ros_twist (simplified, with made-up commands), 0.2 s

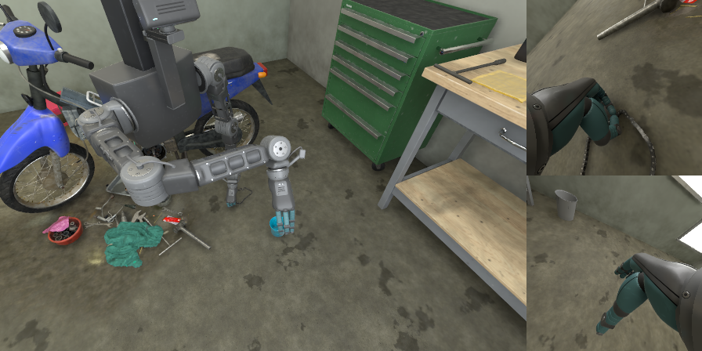R 633 -68 684, 0 10 -100, 67 -74 -7, 96, tips 15 -12 123, 21 106 124, 4 106 125, -13 107 122. L 67 237 0, -7 12 -99, -50 85 14, 0, tips 18 -36 106, 19 -52 107, 7 -45 64, -10 -42 57. Base. Camera 862 -518 1370, -40 57 -72, 82 58 0

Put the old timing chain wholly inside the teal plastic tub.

right_twist: {linear: {x: 0.000, y: 0.000, z: 0.000}, angular: {x: 0.00, y: 0.00, z: 0.00}}
right_gripper: {position: 0.096}
right_thumb: {thumb_x: 0.000, thumb_y: 0.000, thumb_z: 0.000}
right_index: {index_x: 0.000, index_y: 0.000, index_z: 0.000}
right_middle: {middle_x: 0.000, middle_y: 0.000, middle_z: 0.000}
right_ring: {ring_x: 0.000, ring_y: 0.000, ring_z: 0.000}
left_twist: {linear: {x: 0.000, y: 0.000, z: 0.000}, angular: {x: 0.00, y: 0.00, z: 0.00}}
left_gripper: {position: 0.000}
left_thumb: {thumb_x: 0.000, thumb_y: 0.000, thumb_z: 0.000}
left_index: {index_x: 0.000, index_y: 0.000, index_z: 0.000}
left_middle: {middle_x: 0.000, middle_y: 0.000, middle_z: 0.000}
left_ring: {ring_x: 0.000, ring_y: 0.000, ring_z: 0.000}
cmd_vel: {linear: {x: -0.013, y: -0.019}, angular: {z: -0.10}}
